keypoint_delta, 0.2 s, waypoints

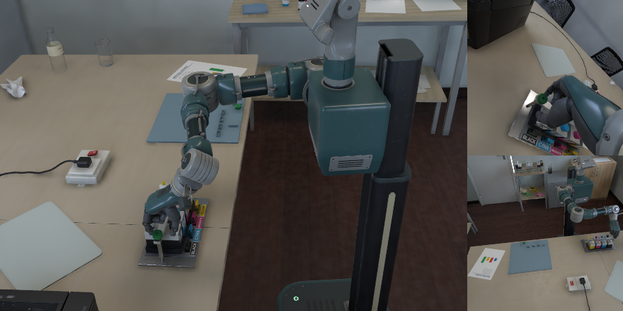R -222 906 980, -1 100 0, -99 -1 10, 21, tips 16 25 124, 15 79 126, 6 44 74, -10 40 66, -21 39 60. Base. Camera 1768, -3 57 82, 100 5 0

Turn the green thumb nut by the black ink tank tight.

R498500516495500501507500500t500500500i500487498m500499500r500500500l500501500 B500500499
